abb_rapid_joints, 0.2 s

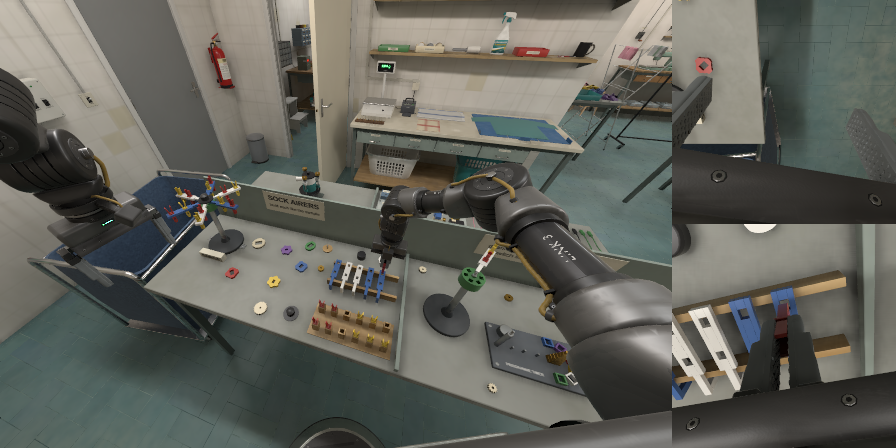R joints 87 17 -127 67 -54 11 -12, 605 -234 959, 0 0 -100, -39 -92 0, 8. L joints 135 47 -126 119 -76 25 -151, 449 353 1270, 0 0 -100, -81 59 0, 110. Torso joints 923. Base. Camera 132 -8 1623, 72 -7 -69, -10 -99 0
T_ROB_R: MoveAbsJ [87.2,16.9,-126.6,67.0,-53.8,11.5,-12.2], vmax, fine, tool0;
T_ROB_R: g_MoveTo 8.4;
T_ROB_L: MoveAbsJ [134.7,47.3,-125.9,118.8,-75.5,24.8,-150.9], vmax, fine, tool0;
T_ROB_L: g_MoveTo 110.0;
Set_torso [922.6];
Set_base [0.0,0.0,0.0];

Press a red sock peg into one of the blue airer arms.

T_ROB_R: MoveAbsJ [86.7,16.8,-126.7,66.7,-53.4,11.3,-12.3], vmax, fine, tool0;
T_ROB_R: g_MoveTo 0.2;
